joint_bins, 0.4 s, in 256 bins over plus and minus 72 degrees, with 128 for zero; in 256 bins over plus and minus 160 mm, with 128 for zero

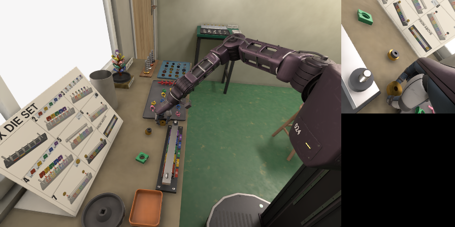R joints 92 57 -122 96 63 -26 37, 536 -242 13, 0 0 -100, 93 37 0, 14, tips 13 21 104, 12 57 106, 6 37 53, -8 35 47, -18 35 43. Torso joints 603. Camera 444 370 568, 7 -77 -63, -99 -12 3

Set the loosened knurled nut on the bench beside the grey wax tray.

128 128 128 128 128 128 128 75 128 119 129 128 138 129 128 127 132 128 128 130 129 127 130 128
